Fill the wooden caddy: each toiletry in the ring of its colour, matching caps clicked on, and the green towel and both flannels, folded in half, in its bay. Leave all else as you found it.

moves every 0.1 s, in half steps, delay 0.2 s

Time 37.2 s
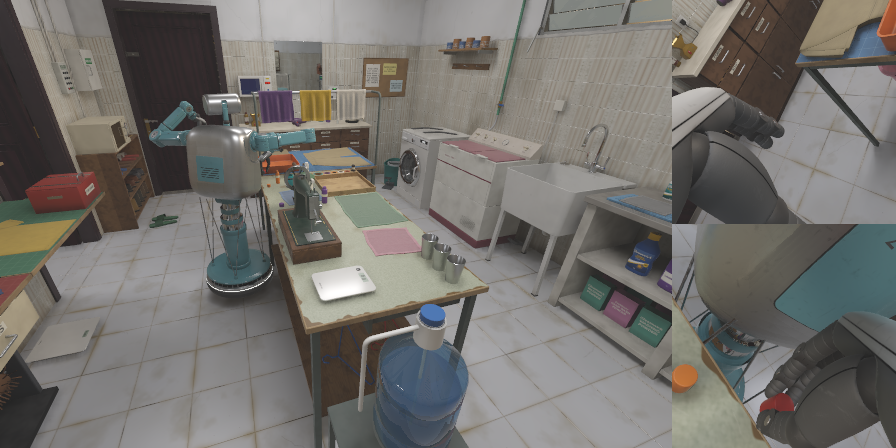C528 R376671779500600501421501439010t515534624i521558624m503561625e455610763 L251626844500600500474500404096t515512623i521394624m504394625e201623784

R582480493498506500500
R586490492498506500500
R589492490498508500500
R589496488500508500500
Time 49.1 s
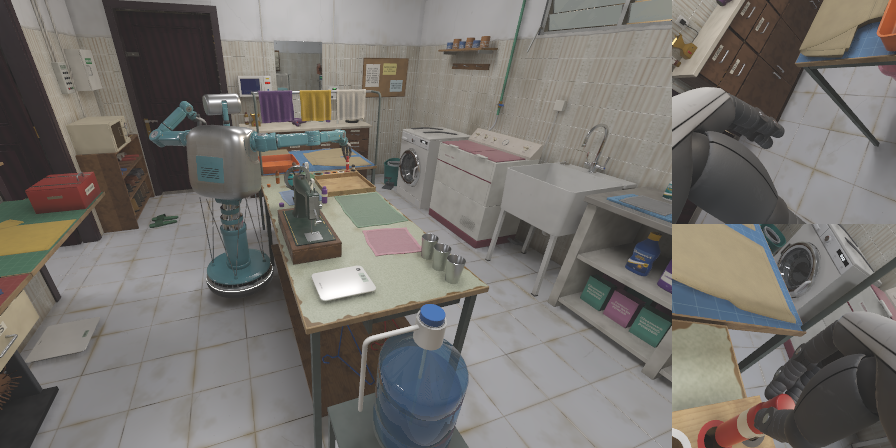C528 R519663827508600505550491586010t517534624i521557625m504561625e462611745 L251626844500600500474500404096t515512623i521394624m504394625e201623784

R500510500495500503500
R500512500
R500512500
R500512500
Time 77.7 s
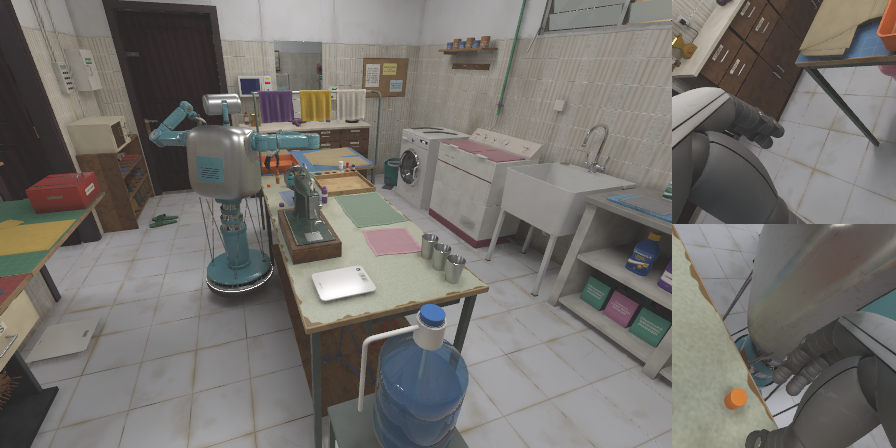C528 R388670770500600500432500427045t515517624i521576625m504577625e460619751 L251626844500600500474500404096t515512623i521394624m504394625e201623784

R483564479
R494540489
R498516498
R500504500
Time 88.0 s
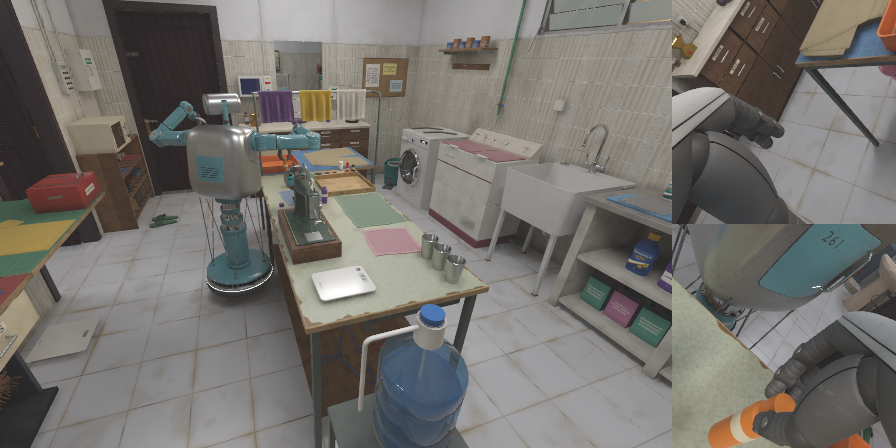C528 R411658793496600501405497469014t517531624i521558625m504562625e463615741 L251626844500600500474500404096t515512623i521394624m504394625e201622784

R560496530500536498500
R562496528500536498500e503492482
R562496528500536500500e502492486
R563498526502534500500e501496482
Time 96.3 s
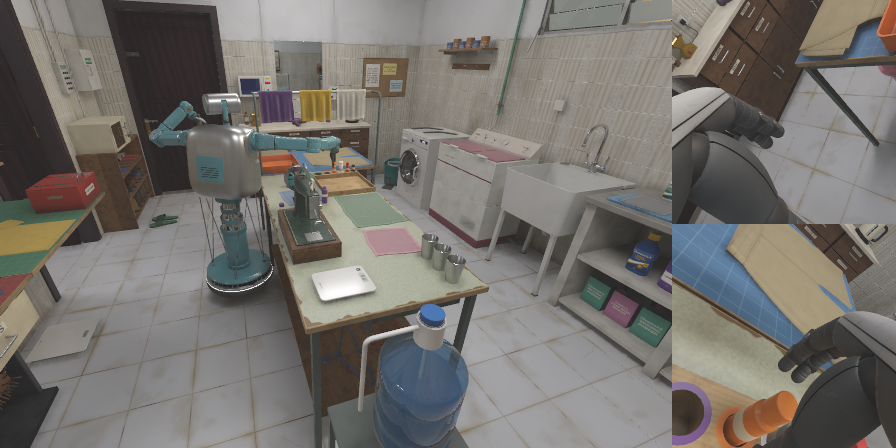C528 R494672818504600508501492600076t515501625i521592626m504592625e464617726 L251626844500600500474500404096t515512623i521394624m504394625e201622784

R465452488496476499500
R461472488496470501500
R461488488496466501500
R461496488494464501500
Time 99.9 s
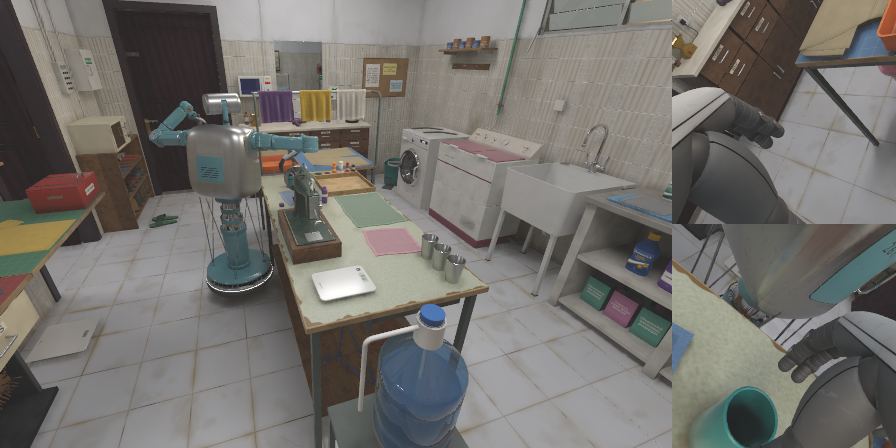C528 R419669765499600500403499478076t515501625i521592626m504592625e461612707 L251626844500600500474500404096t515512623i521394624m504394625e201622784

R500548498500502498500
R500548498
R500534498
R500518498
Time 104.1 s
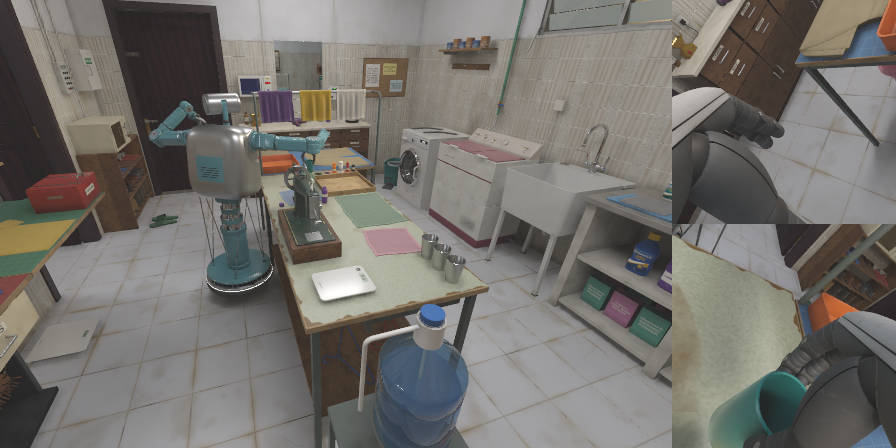C528 R452664798499600500404499529049t515512624i521576625m503576625e464617724 L251626844500600500474500404096t515512623i521394624m504394625e201622784

R551514537500518498500
R531516521500510498500
R515508508
R506502501500502498500
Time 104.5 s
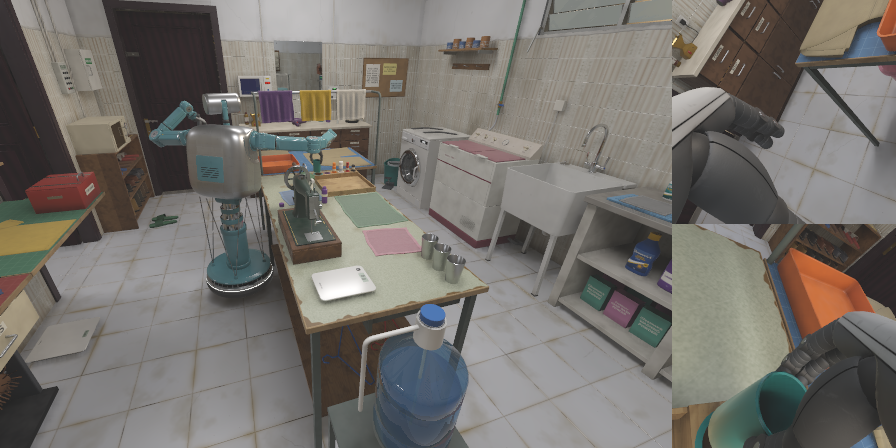C528 R464666807499600499410499544049t515512624i521576625m503576625e463619734 L251626844500600500474500404096t515512623i521394624m504394625e201622784

R500500500500502498500
R500500500
hold
hold
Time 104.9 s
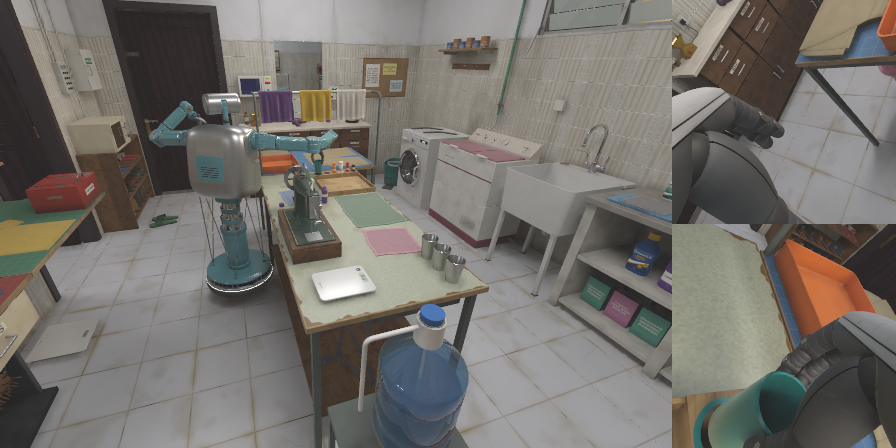C528 R466667808500600500411500546049t515512624i521576625m503576625e463619735 L251626844500600500474500404096t515512623i521394624m504394625e201622784

R498504500502500500500
R498510500504500501500
R498512500
R500510500502500502500
R500510500
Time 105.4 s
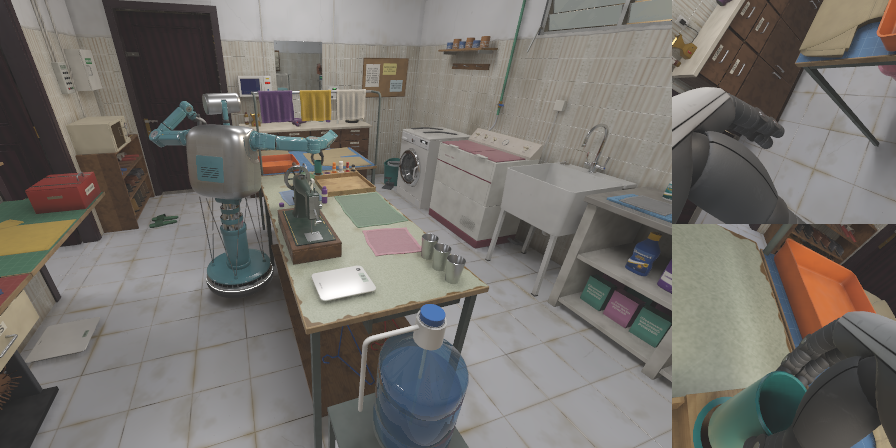C528 R466668808500600501411499546049t515512624i521576625m503576625e463620734 L251626844500600500474500404096t515512623i521394624m504394625e201622784

R500512500
R500512500
R500512500
R500510500
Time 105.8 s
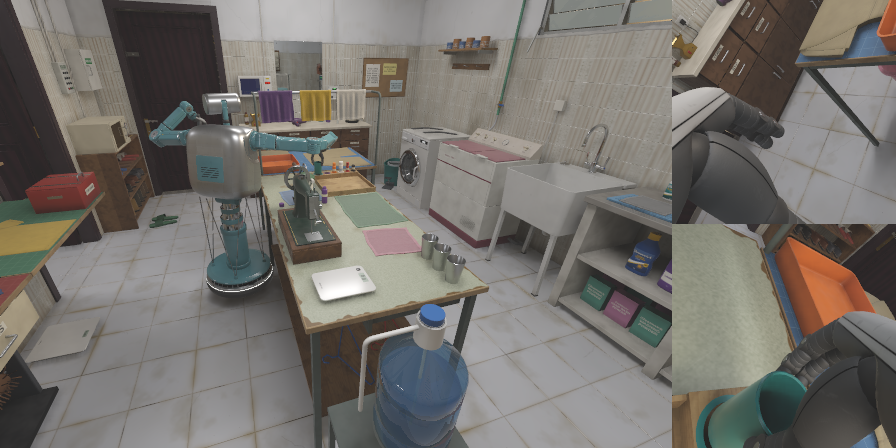C528 R465671808499600502411498546049t515512624i521576625m503576625e463620734 L251626844500600500474500404096t515512623i521394624m504394625e201622784

R500510500
R500512500
R500512500
R500512500
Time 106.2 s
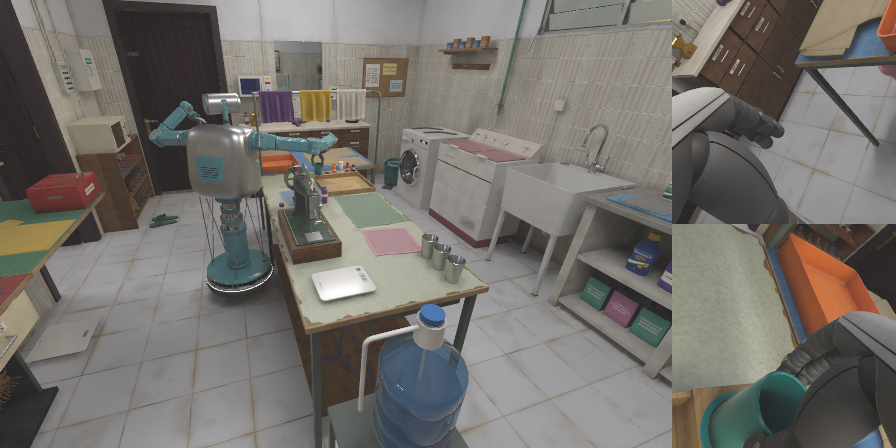C528 R466673808499600502411498546049t515512624i521576625m503576625e463621734 L251626844500600500474500404096t515512623i521394624m504394625e201622784

R500510500
R498510500
R498510500
R500512500
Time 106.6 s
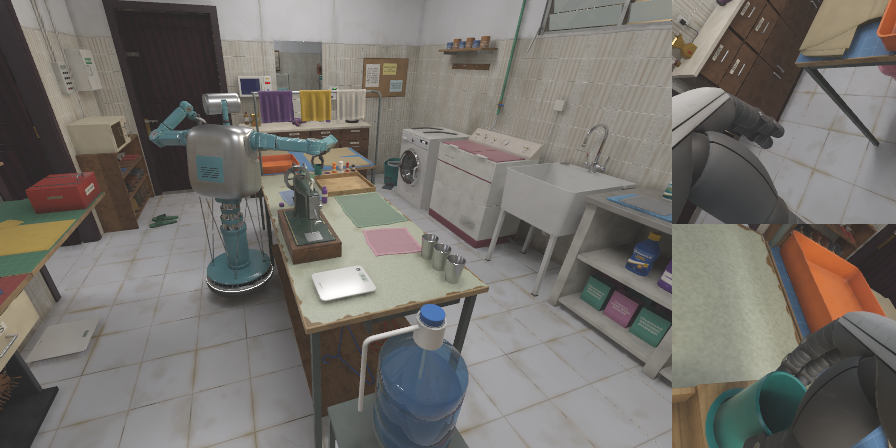C528 R466676808499600502411498546049t515512624i521576625m503576625e463622734 L251626844500600500474500404096t515512623i521394624m504394625e201622784

R502512500
R500512500
R500510500
R500510500
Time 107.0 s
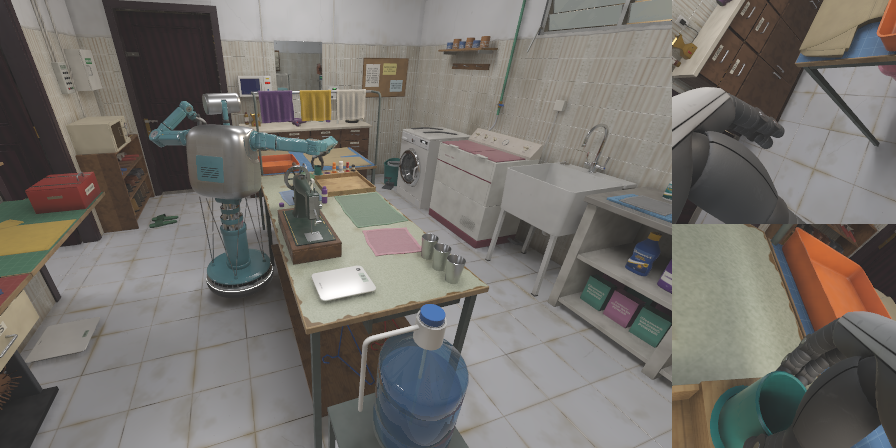C528 R465678808499600502411498546049t515512624i521576625m503576625e463623734 L251626844500600500474500404096t515512623i521394624m504394625e201622784

R500510500
R500500500
hold
hold
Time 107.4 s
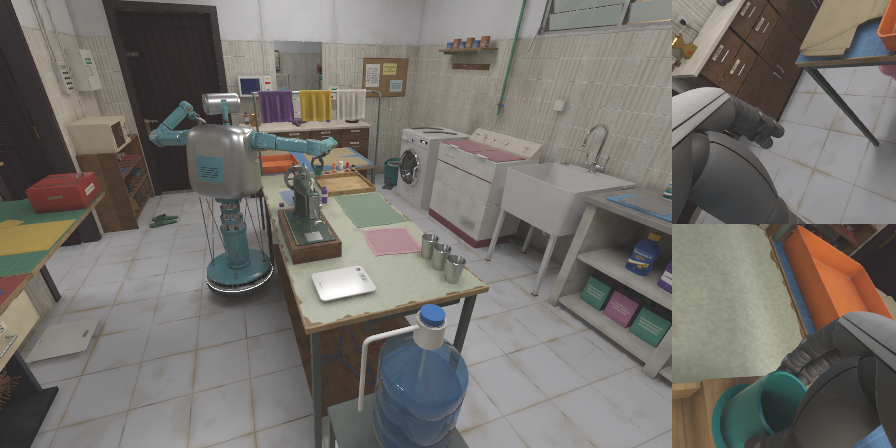C528 R465679808499600502411498546049t515513624i521576625m503576625e463623735 L251626844500600500474500404096t515512623i521394624m504394625e201622784

hold
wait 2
Rt500514499i500491499m501495500
Rt500505500i500497500m500498500
Rt500499500i500501500m500501500
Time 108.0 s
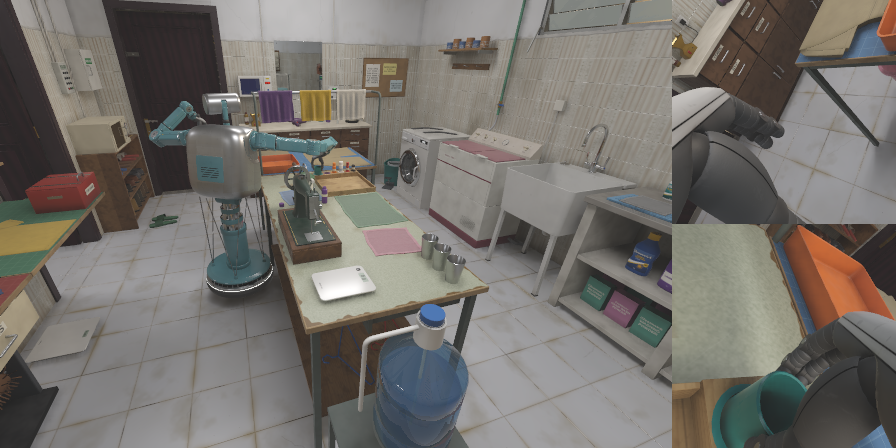C528 R465679808499600502411498546049t515512624i521576625m503576625e463623735 L251626844500600500474500404096t515512623i521394624m504394625e201622784

R502502498t500499500i500501500
Rt500498500i500502500m500502500
Rt500498500i500502500m500502500
R500500500t500495500i500507500m500507500
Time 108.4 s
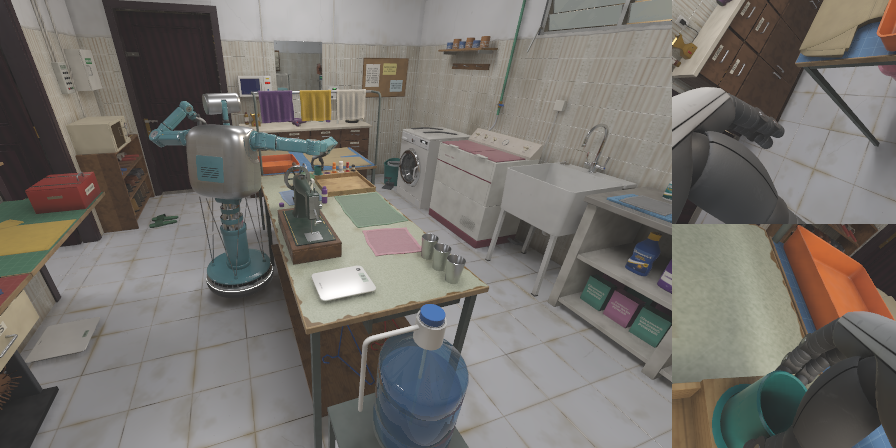C528 R465679808499600502411498546053t515510624i521578625m503578625e463623734 L251626844500600500474500404096t515512623i521394624m504394625e201622784

Rt500493500i500511500m500510500
Rt500495500i500509500
Rm501505500
hold
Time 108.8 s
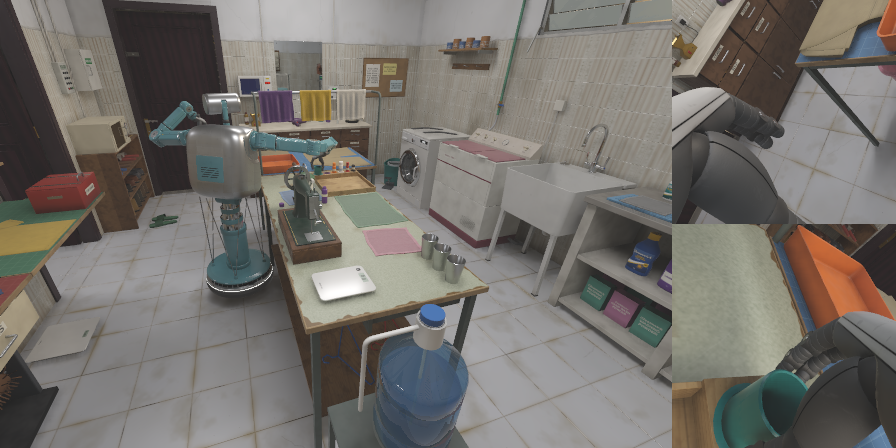C528 R465679808499600502411498546068t515504624i521588626m503588625e463623734 L251626844500600500474500404096t515512623i521394624m504394625e201622784

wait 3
R500498500
R500482500498500498500
R500460500
R500434502498502500500
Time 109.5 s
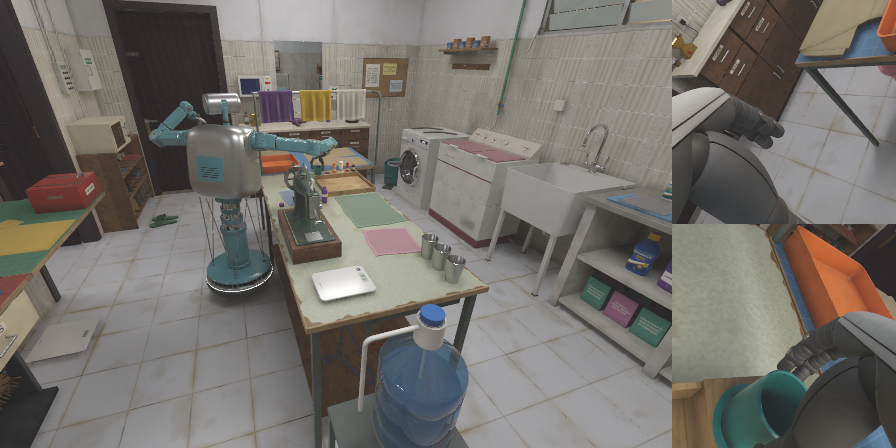C528 R465679808499600502411498546070t515504624i521589626m504589625e463623734 L251626844500600500474500404096t515512623i521394624m504394625e201622784

R502420502498506500500
R505422507498516500500
R507432509498528500500
R506444511500532500500
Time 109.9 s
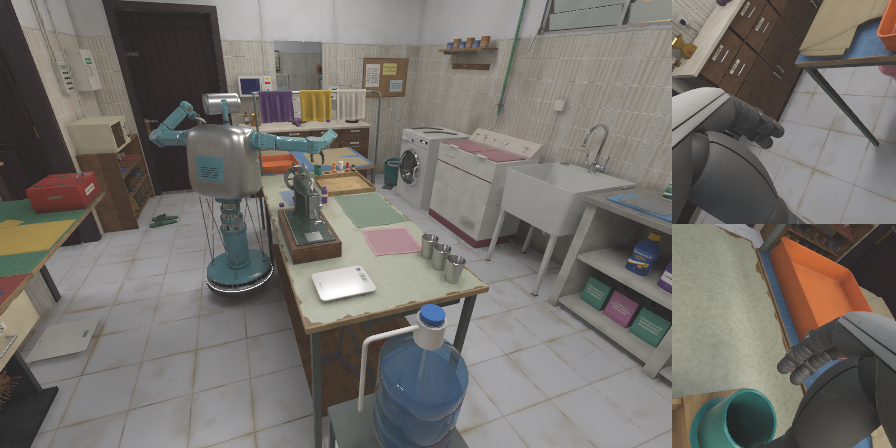C528 R466662808500600500414500551070t515504624i521589626m504589625e464619734 L251626844500600500474500404096t515512623i521394624m504394625e201622784

R506454511500532500500
R506460513500532500500
R506462513500534500500
R506464511500534500500
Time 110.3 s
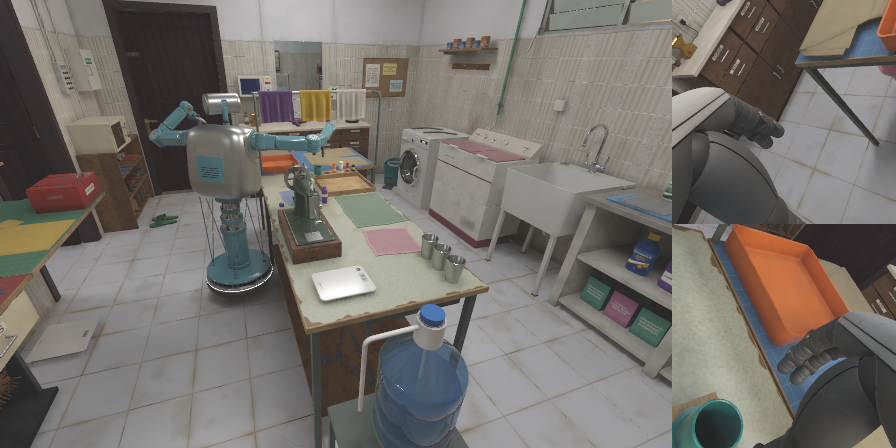C528 R467652811500600500429500570070t515504624i521589626m504589625e464616731 L251626844500600500474500404096t515512623i521394624m504394625e201622784

R506464511502532500500
R506468513502532500500
R506470513500532500500
R504474511500532500500
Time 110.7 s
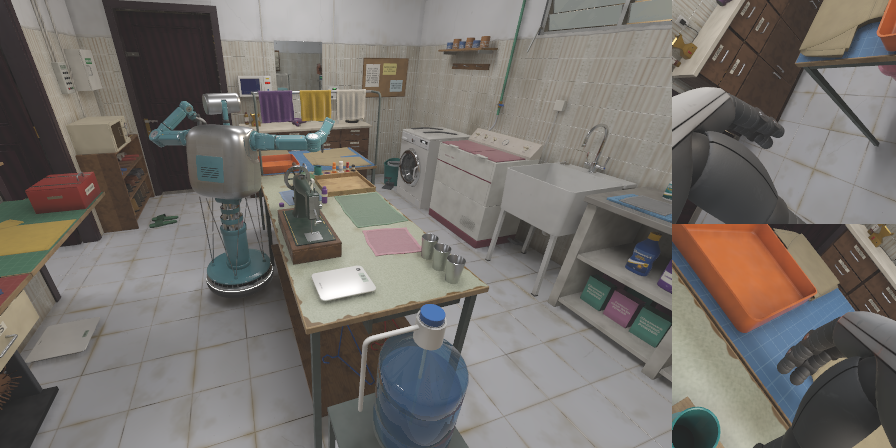C528 R469645813500600500446500584070t515504624i521589626m504589625e464615729 L251626844500600500474500404096t515512623i521394624m504394625e201622784

R504476513500532500500
R504480513500532500500
R502484512500532500500
R504488513500534500500
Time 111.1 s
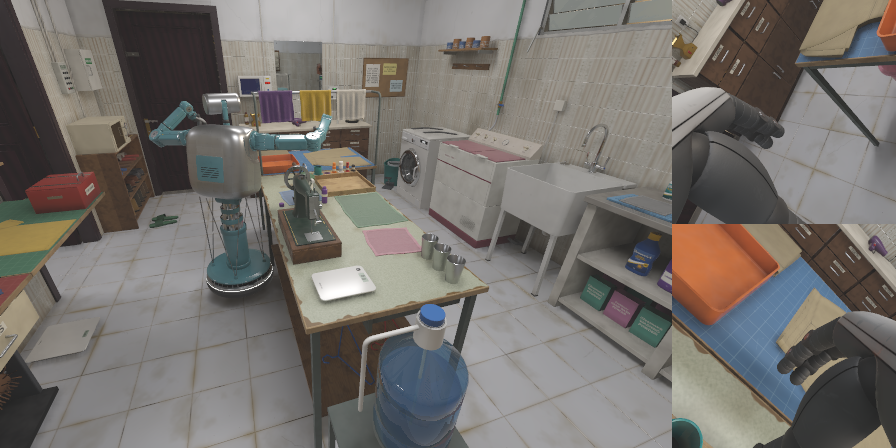C528 R470639816500600500468500595070t515504624i521589626m504589625e464613729 L251626844500600500474500404096t515512623i521394624m504394625e201622784

R502490512502532500500
R501494508500524500500
R501498504500514500500
R499500504500506500500
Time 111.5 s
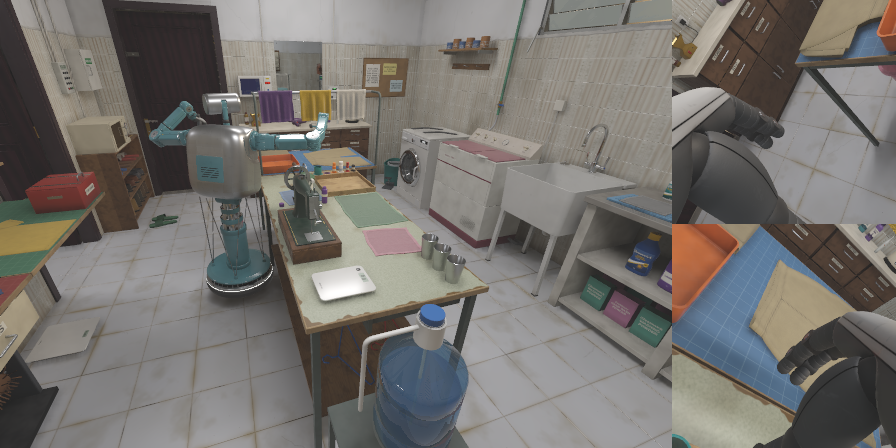C528 R470637818500600500491500600070t515504624i521589626m504589625e464613728 L251626844500600500474500404096t515512623i521394624m504394625e201622784

hold
R500500500
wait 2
B495503497
B487508493
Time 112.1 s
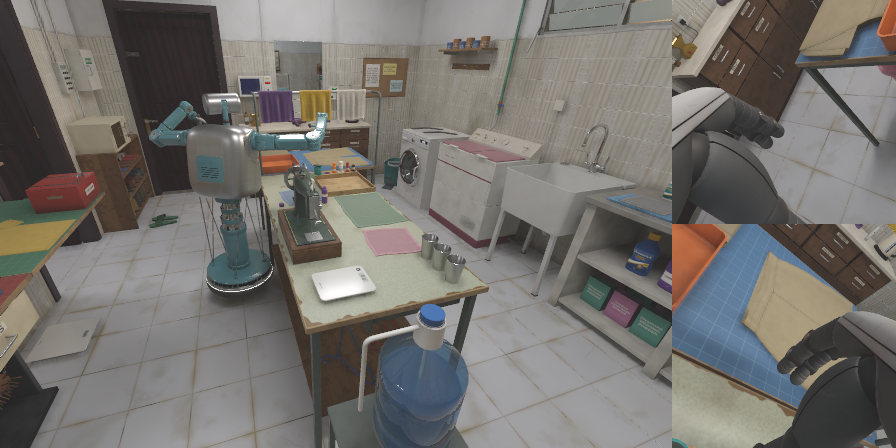C528 R470637819500600500495500600070t515504624i521589626m504589625e464613729 L251626844500600500474500404096t515512623i521394624m504394625e201622784

B477515488
B468520484
B461525480
B456529476
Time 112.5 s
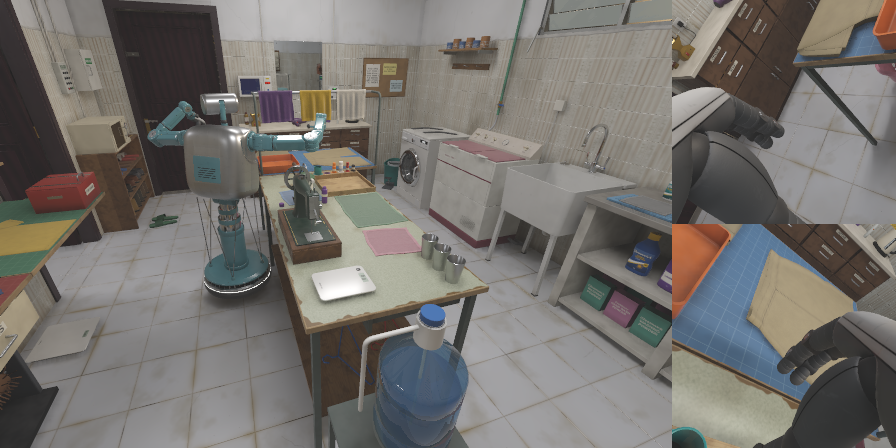C528 R468637812499600500497500600070t515504624i521589626m504589625e459613722 L250626842500600500472500404096t515512623i521394624m504394625e198622782

B451533473
B448535472
B446535471
B446535471
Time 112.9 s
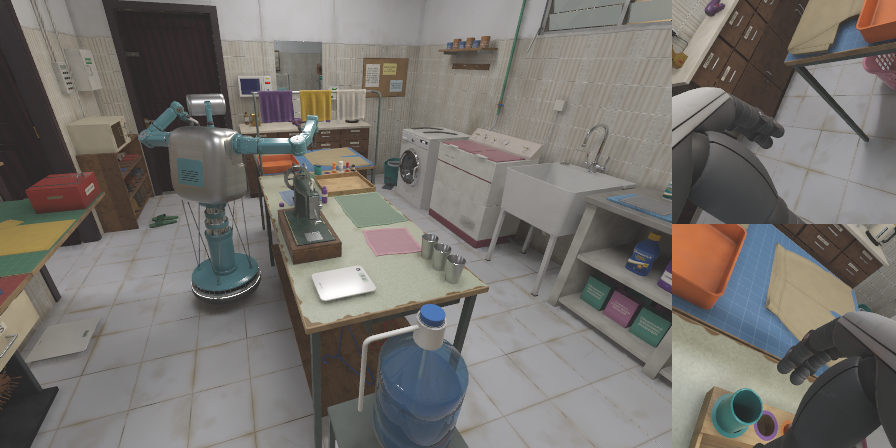C528 R456637786499600500504500600070t515504624i521589626m504589625e441613697 L241626832500600500465500406096t515512623i521394624m504394625e185622776

B448534472
B451532474
B456529476
B462525479
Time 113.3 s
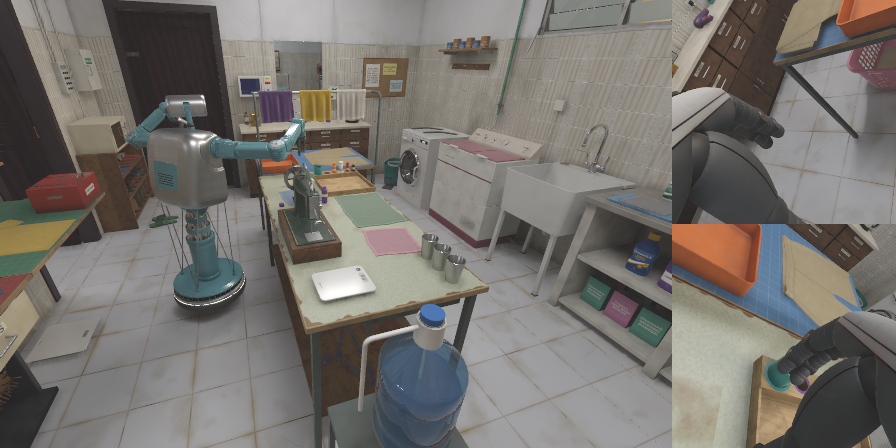C528 R437637752500600500514500599070t515504624i521589626m504589625e411613661 L227626819500600500456500410096t515512623i521394624m504394625e165622769

B469520483
B477515488
B487509493
hold
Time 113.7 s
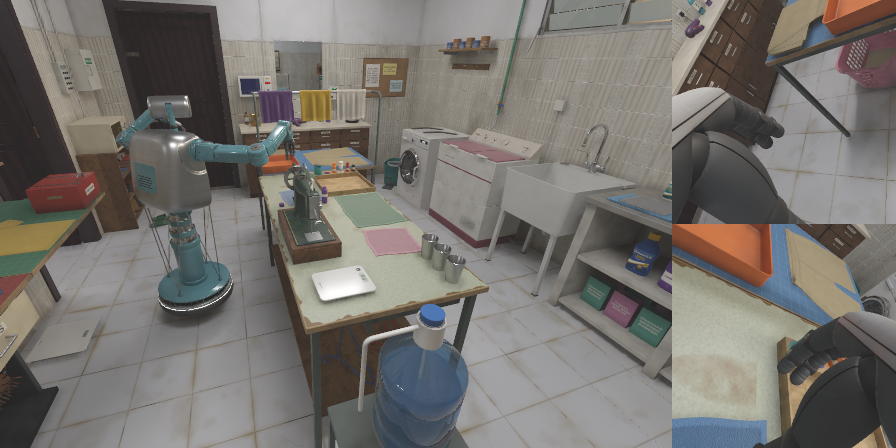C528 R424636732500600500520500598070t515504624i521589626m504589625e394613646 L218626812500600500450500413096t515512623i521394624m504394625e154622766

hold
hold
hold
hold
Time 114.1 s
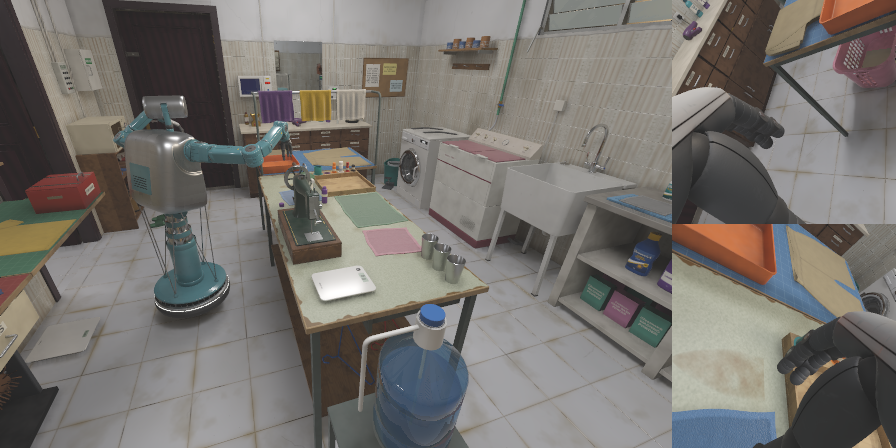C528 R422637730500600500521500598070t515504624i521589626m504589625e393613645 L218626811500600500450500414096t515512623i521394624m504394625e154622766

hold
R500502498t501501500m500499500
R496512485500504500500t501505500i500496500m500495500
R491526470500506500500
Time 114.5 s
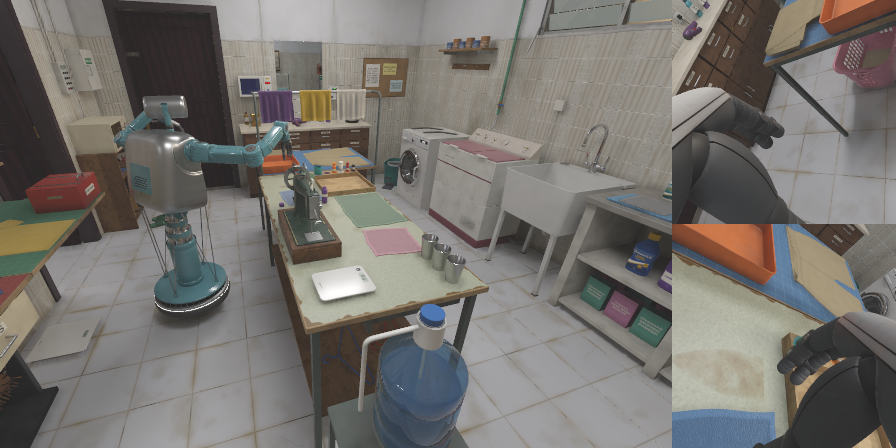C528 R422637730500600500521500598070t515504624i521589626m504589625e393613645 L218626811500600500450500414096t515512623i521394624m504394625e154622766

R488542451500510500500t500505500i500496500m500495500
R486554437500512500500t500504500i500496500m500495500
R485562431500512500500t500504500i500496500
R487562431500512500500t500501500i500499500m500499500
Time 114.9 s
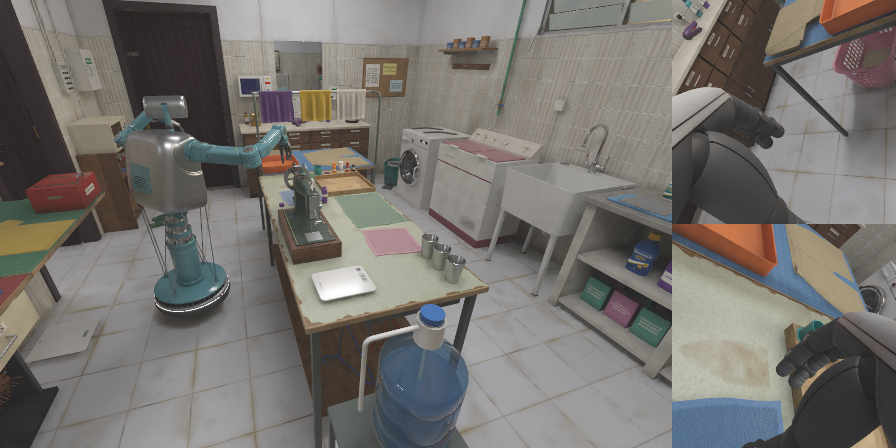C528 R421642724500600500525500597062t516508624i521585626m504584625e391613637 L217626811500600500450500414096t515512623i521394624m504394625e154622766

R489564433500510500500t500505500i500497500m500498500
R491564434500508500500t500501500i500498500m500499500
R494566434500508502500t500504500i500497500m500498500
R496566435500508502500t499500500i500499500m500500499
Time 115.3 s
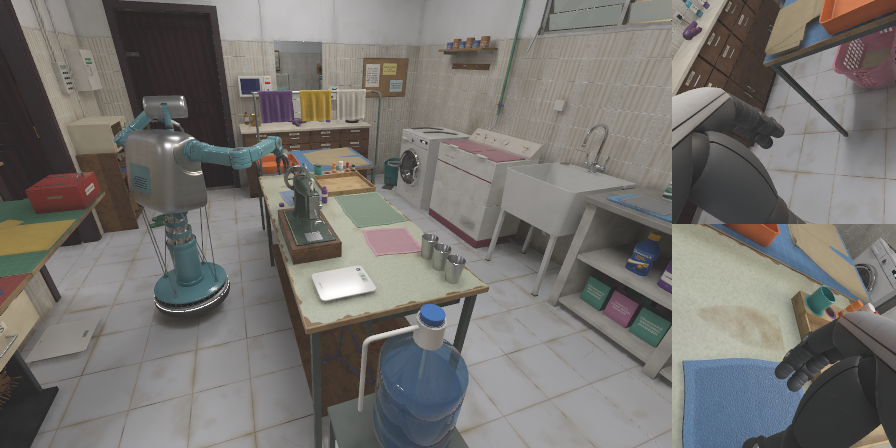C528 R418655710501600500534500594055t516512624i521582626m504581626e382609621 L217626811500600500450500414096t515512623i521394624m504394625e154622766

R498568437500506500500e469494465
R500568437500504500500t500499500m500501500
R502568439500504500500
R501568441500504500500
